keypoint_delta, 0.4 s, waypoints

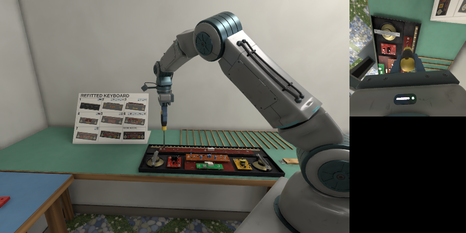R -48 253 774, 1 100 1, -18 -1 98, 31. Base. Camera 445, 0 30 95, 100 -1 0

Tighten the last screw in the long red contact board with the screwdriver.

R499503500459500516538501475 B500500500
